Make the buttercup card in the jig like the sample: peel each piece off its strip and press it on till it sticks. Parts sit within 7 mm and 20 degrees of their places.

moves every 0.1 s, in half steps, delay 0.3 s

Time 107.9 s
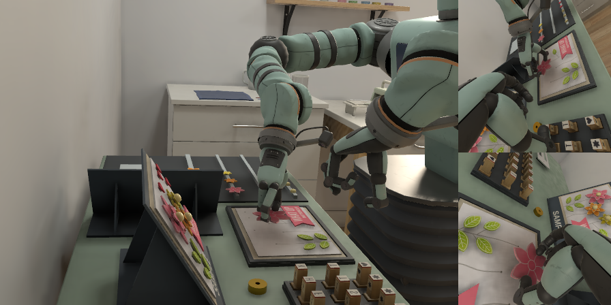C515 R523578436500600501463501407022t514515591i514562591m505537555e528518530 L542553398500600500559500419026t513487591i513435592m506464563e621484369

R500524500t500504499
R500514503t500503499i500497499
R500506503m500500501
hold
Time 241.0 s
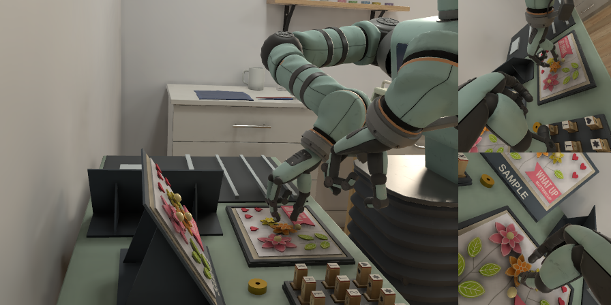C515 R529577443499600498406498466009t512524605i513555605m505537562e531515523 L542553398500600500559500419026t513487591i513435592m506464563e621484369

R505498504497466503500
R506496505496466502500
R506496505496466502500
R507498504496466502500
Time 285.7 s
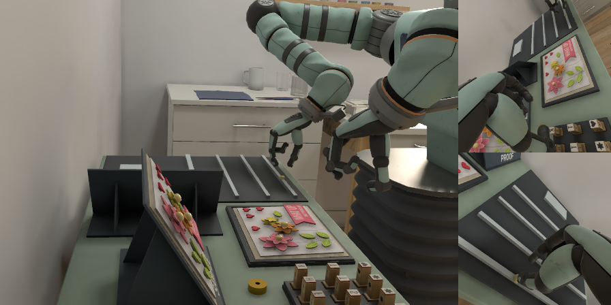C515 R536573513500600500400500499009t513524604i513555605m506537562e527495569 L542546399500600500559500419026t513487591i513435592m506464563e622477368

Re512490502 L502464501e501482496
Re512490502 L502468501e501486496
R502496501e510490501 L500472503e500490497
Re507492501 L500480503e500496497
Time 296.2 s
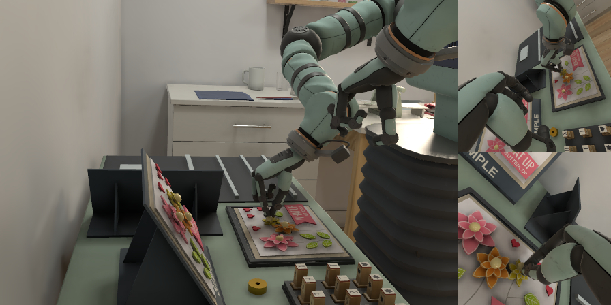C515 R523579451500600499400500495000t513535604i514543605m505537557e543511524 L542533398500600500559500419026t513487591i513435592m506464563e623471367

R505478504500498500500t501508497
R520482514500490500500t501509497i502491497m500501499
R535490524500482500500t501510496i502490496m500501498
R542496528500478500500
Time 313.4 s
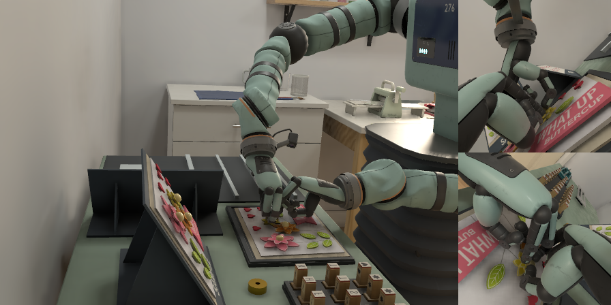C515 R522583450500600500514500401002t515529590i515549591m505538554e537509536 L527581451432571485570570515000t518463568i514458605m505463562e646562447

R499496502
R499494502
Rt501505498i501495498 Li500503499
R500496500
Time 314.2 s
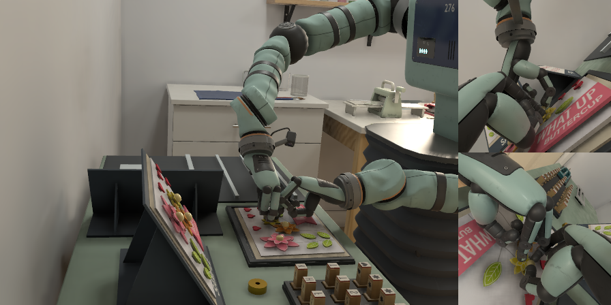C515 R521582450500600500514500401002t515529590i516549592m505538553e537509536 L527581451432571485570570515000t518463568i514459605m505463562e646562446

Ri500497499m500500501 L503488500e497502479
Rt500503499 L512482502e504500474
R502494501 L526476504e513498469
R504494501m500500501 L542470506i499498501e525494464
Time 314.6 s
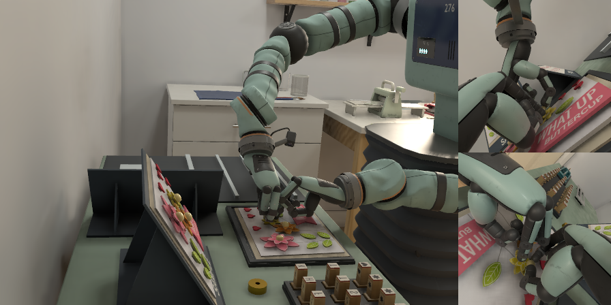C515 R521582450500600500514500401002t515529590i515549592m505538553e537509536 L527580451432572485570570515000t518463568i514459605m505463562e646562445

R506494502i500498499 L549464507i499497501e533490470
R507494504t500502499m500499502 L535456506e521492484
R510496503 L513448503e502498491
R510498503m500499502 L503446500498500499500e491502492
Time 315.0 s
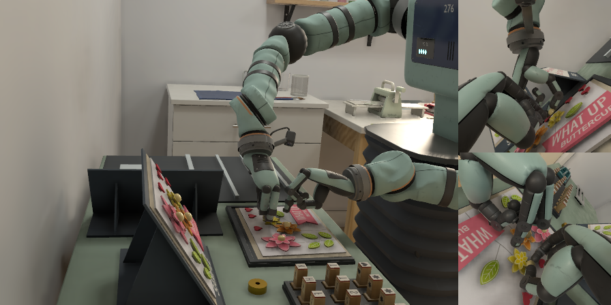C515 R521582450500600500514500401002t515529590i515549592m505538554e537509536 L533575452432572485570570515000t518463568i515462604m505463562e651561437

R510498503 L500446497498502499500i500499500e486504488
R507498504 L499444492498504496500e481504476
R505500504m500500501 L502446486498510493500i500497501
Ri500499499 L503458471495518488500
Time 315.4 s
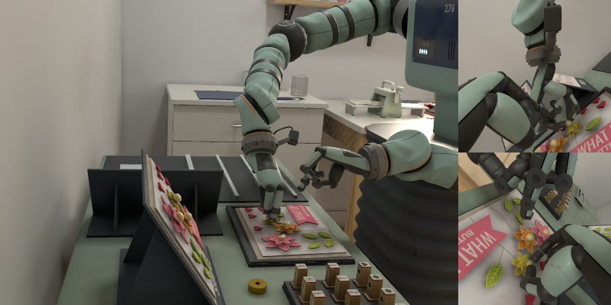C515 R523582451500600500514500401001t515529590i515549592m505536556e536508537 L536564452432572485571569515000t518463568i515462604m505463562e651561435

L504472459491526482500
L504482451493530481500i499499500
Ri500497499 L504490449494532479500
R502496501t501503498m500501499 L504492449492532478500
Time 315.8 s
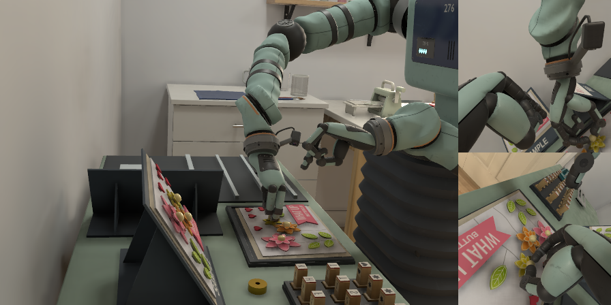C515 R523582451500600500514500401001t515529590i515549592m505536557e536508537 L537556449436576489575565507000t518463568i515462604m505463562e647561426

Ri501496498m500501498 L506494450491530479500i500497501
Rt501504498 L506496450491530479500
Rt500504499m500500498 L506496450492530478500
L506496450492530478500i500499500
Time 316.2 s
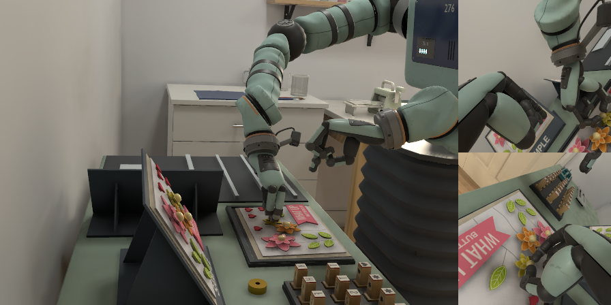C515 R523582451500600500514500401001t515529590i515549592m505537557e536508537 L538554437447585498584552485000t518463568i515462604m505463562e641550397

L504498449492530478500
Rt500503499i500497499 L503496450492530478500
Rt500502499m500500501 L504496451491532477500i499500500
Rm500500502 L506496450490530478500
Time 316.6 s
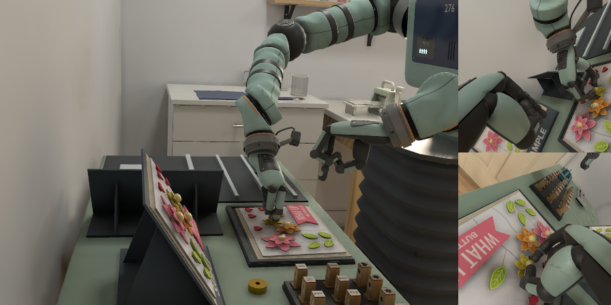C515 R523582451500600500514500401001t515529590i515549592m505537555e536508537 L539554426461592503585537462000t518463568i515462604m505463562e637524374

L504494443491528479500i500499501
L504494446491528479500i500498501
Ri500498499m500500501 L504494451492530478500
Rt500502499m500500502 L506496453492532478500
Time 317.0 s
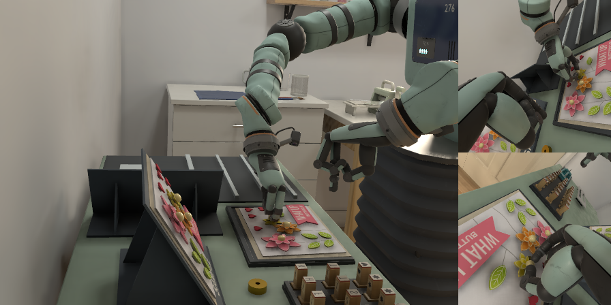C515 R523582451500600500514500401001t515529590i515549592m505537555e536508538 L540554415478597504578520441000t518463568i515462604m505463562e627491365

L506496455494530479500
Rt500501499m500500502 L505496475498518487500
Ri500499499 L504496495498506496500
hold
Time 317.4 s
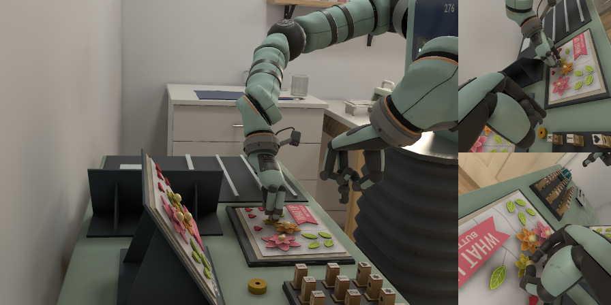C515 R523582451500600500514500401001t515529590i515549592m505537557e536508537 L541553402494600501565505424000t518463568i515460604m505463562e624487365

Rt500502499i500498499 L502496504
Rt500503499
R502500501m500500499
R502502501
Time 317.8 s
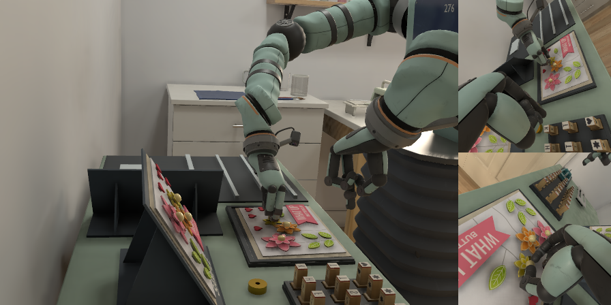C515 R523582451500600500514500401001t515529590i515549592m505537559e536508538 L542553399500600500559500419000t518463568i515460604m505463562e622488365

R503502503e501500493
R503500503
R503500503
hold
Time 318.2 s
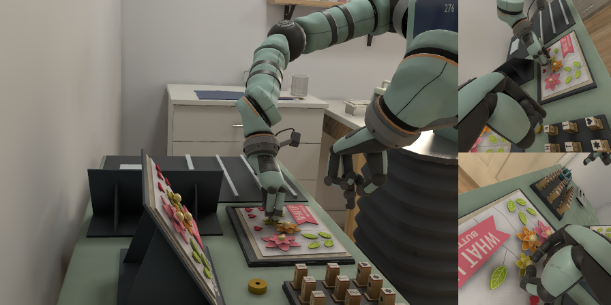C515 R523583451500600500514500401001t514529590i515549592m505537558e536508537 L542553399500600500559500419000t518463568i515460604m505463562e622488365

Ri501497499m500500499
Rt501504499i501496499m500500498
Rt501503499i501497499
Rt500501500i500499500m500500501
Rt500499500i500501500
Rt500498500i499502500
Rt500497500i499503500
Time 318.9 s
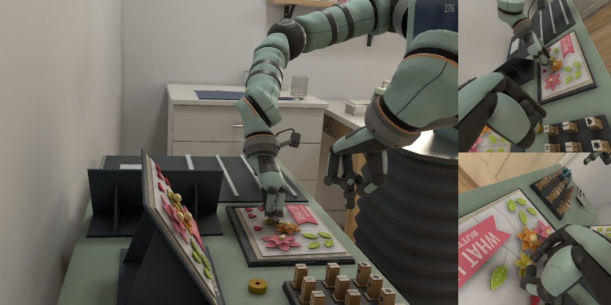C515 R523583451500600500514500401001t514529590i516549592m505537556e536507537 L542553399500600500559500419000t518463568i515460604m505463562e622488365

Rt500497500i499503500
Rt499496500i499505501
Rt500497500i499506501
R502496501
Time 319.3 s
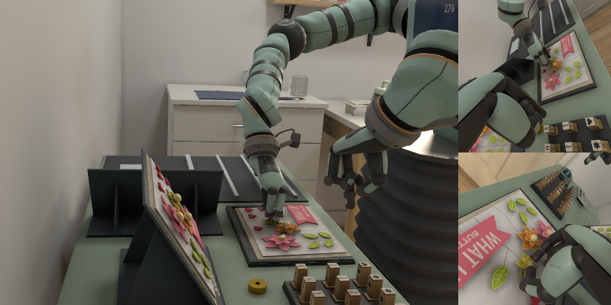C515 R524583451500600500514500401004t514527590i515551591m505537558e536508537 L542553399500600500559500419000t518463568i515460604m505463562e622488365

Rm500500501
Ri500500499
Ri500499500m500500503
Ri500499500m500500503
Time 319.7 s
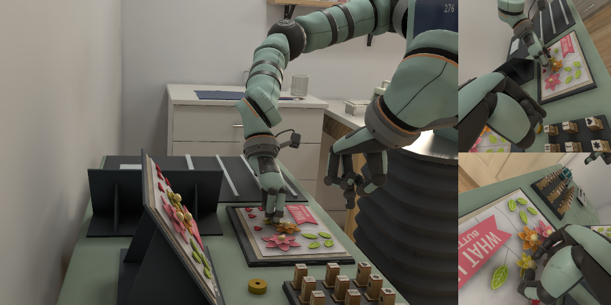C515 R523583451500600500514500401010t514524590i514556592m505537558e536508537 L542553399500600500559500419000t518463568i515460604m505463562e622488365

Rm500500503
R502494501
R503488503
R503484503
R500476503
R500468503
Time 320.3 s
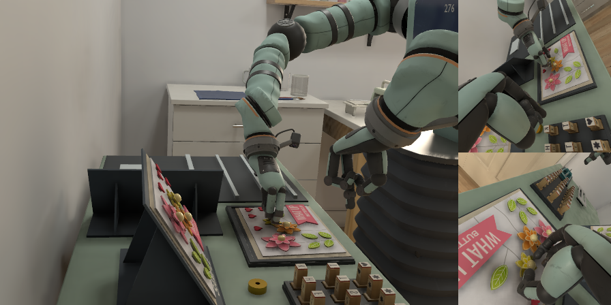C515 R523583451500600500514500401010t514524590i514556592m505537562e536507537 L542553399500600500559500419000t518463568i515460604m505463562e622488365

R503464503
R503466503
R503480503
hold
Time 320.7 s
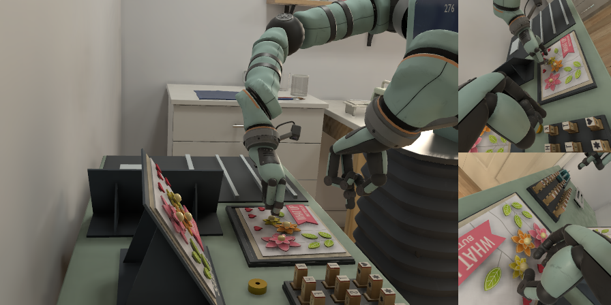C515 R523578451500600500514500401010t514524590i514556592m505537562e535504538 L542553399500600500559500419000t518463568i515460604m505463562e622488365

R502496501
hold
Rt500500501
Rt500497504i499503505
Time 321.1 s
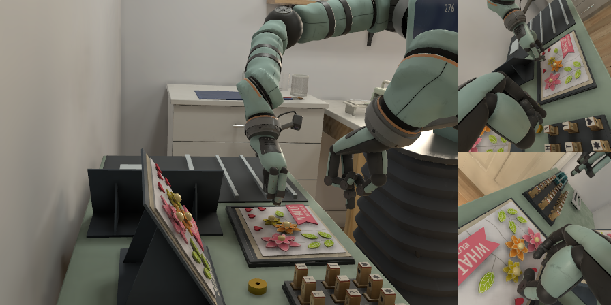C515 R523574451500600500514500401010t514524590i514556592m505537562e534501539 L542553399500600500559500419000t518463568i515460604m505463562e622488365

Rt500489511i498514511
Rt499476513i498526512
Rt501472509i500526507
Rt500477503i501519501
Rt499488500
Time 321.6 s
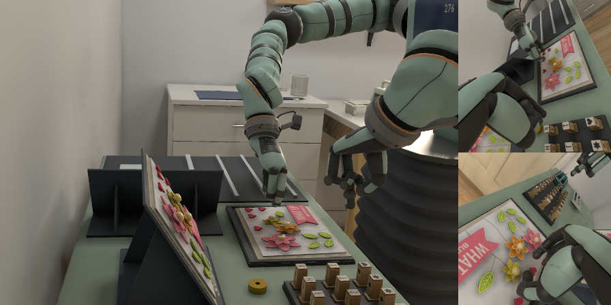C515 R523574451500600500514500401016t514520595i513561598m505537562e534501539 L542553399500600500559500419000t518463568i515460604m505463562e622488365

Rt498495499
hold
Rt500506501i500497501
Rt500509501i500495501
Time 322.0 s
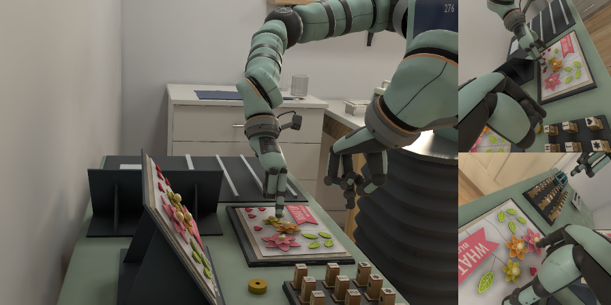C515 R523574451500600500514500401059t513491604i513588604m505537562e534501539 L542553399500600500559500419000t518463568i515460604m505463562e622488365

R503498503i500495501
Rt500505500i500496500
R503498503t500505500i500499499
Rt500505500i500502499
R502500501t500505500i500503498
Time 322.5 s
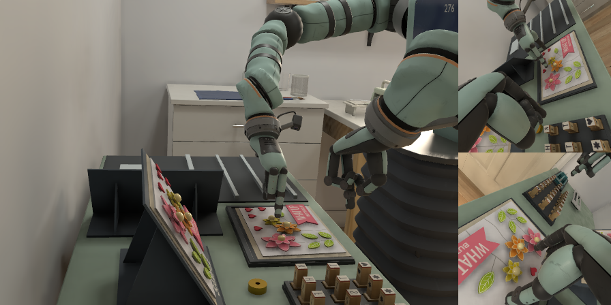C515 R523574451500600500514500401047t513499605i513580607m505537562e534501539 L542553399500600500559500419000t518463568i515460604m505463562e622488365

Rt500505500i500503498
R503498503i500503498
R503498503t500504500i500508498
Rt499504500
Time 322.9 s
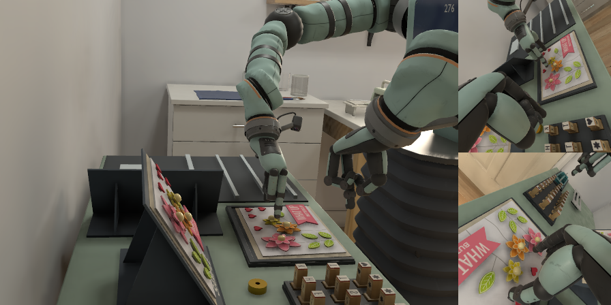C515 R523575451500600500514500401040t513504605i513577607m505537562e534502539 L542553399500600500559500419000t518463568i515460604m505463562e622488365

R503498503
Rt500503500
R503500503t500503500
Rt500503500
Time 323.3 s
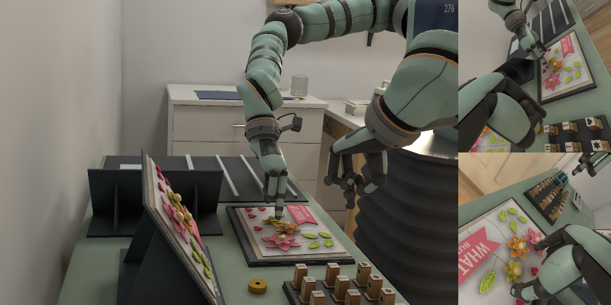C515 R524575451500600500514500401038t513509605i513582606m505537562e534502538 L542553399500600500559500419000t518463568i515460604m505463562e622488365

hold
R500498503t500502500
Rt500502500
R503498503
R503500503t500497500i500501500
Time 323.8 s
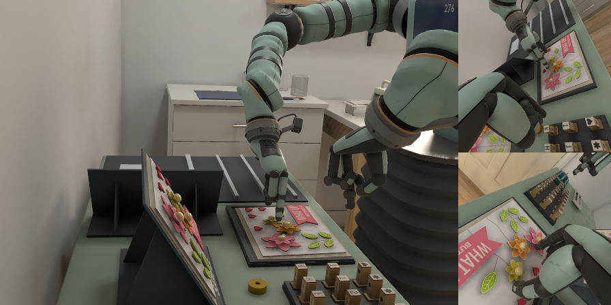C515 R524576451500600500514500401035t513512605i513583606m505537562e534502539 L542553399500600500559500419000t518463568i515460604m505463562e622488365

Rt500501500i499496501m500500499
Rt500499500i499500500m500500501
R503498503t500502500i500498500
Ri500499499m500500501
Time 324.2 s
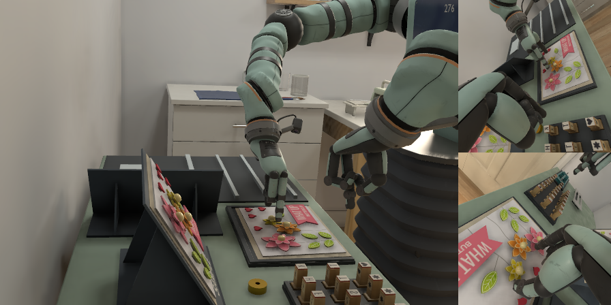C515 R524576451500600500514500401035t513513605i513584606m505537562e534503538 L542553399500600500559500419000t518463568i515460604m505463562e622488365

R503500503
Rt500501500i500497499
R502498501t500502500i500496500
R502498501i500495500
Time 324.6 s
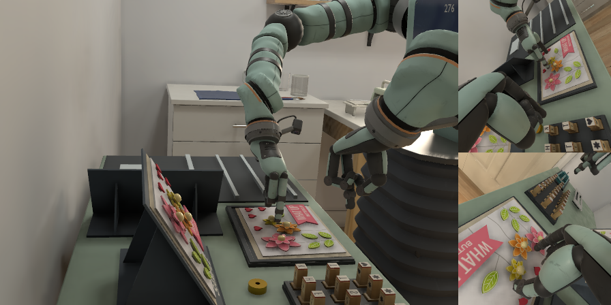C515 R524577451500600500514500401032t513514605i513580606m505537563e534503538 L542553399500600500559500419000t518463568i515460604m505463562e622488365

Rt500502500i500494500
Rt500502500i500495500
Rt500503500i500495500
Ri500495500
Rt500503500i500495500
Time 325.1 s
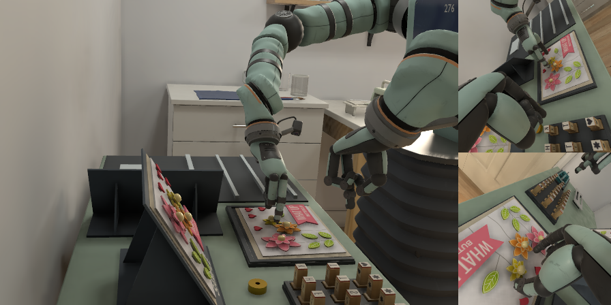C515 R524577451500600500514500401027t513516605i513573605m505537563e534503538 L542553399500600500559500419000t518463568i515460604m505463562e622488365

Rt500503500i500495500
Rt500503500i500495500
Rt500504500i500495500
Rt500504500i500495500
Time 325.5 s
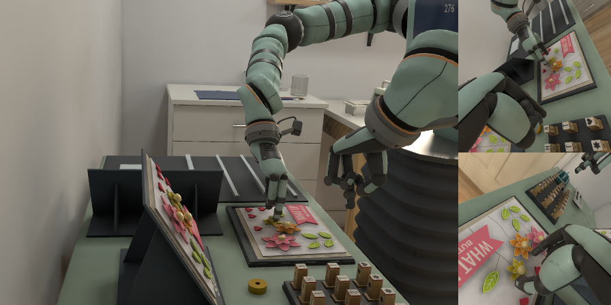C515 R524577451500600500514500401021t513519605i513568605m505537563e534503538 L542553399500600500559500419000t518463568i515460604m505463562e622488365

Rt500504500i500495500
Rt500504500i500495500
Rt500504500i500495500
Rt500504500i500495500
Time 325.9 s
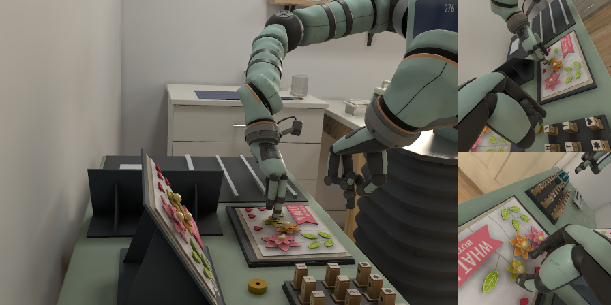C515 R524577451500600500514500401015t513522605i513562605m505537563e534503538 L542553399500600500559500419000t518463568i515460604m505463562e622488365

Rt500505500i500495500
Rt500505500i500495500
Rt499505500i500495500
Rt500505500i501495500
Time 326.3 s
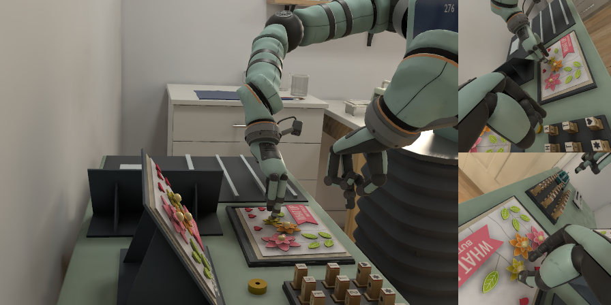C515 R524577451500600500514500401006t513527605i513556605m505537563e534503538 L542553399500600500559500419000t518463568i515460604m505463562e622488365

Rt500505500i501495500
Rt500504500i501495500
Ri500495500
Ri500495500
